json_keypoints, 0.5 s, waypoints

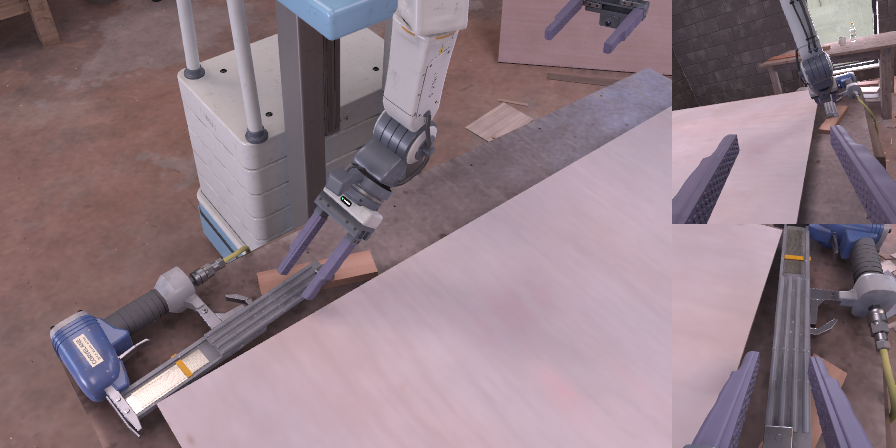R 559 -463 58, 3 -74 -68, -99 -12 8, 43. L 550 50 242, 26 -96 -12, -96 -24 -15, 80. Camera 1062 -754 782, -56 39 -73, 58 81 -1
{"right": {"points": [555.3, -374.4, 139.0, 589.6, -459.1, 55.2, 527.7, -466.3, 60.4]}, "left": {"points": [519.5, 165.4, 255.7, 502.4, 38.3, 234.4, 598.3, 62.3, 249.3]}}

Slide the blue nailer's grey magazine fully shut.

{"right": {"points": [548.2, -325.2, 123.9, 582.7, -410.3, 40.5, 520.7, -417.5, 45.7]}}
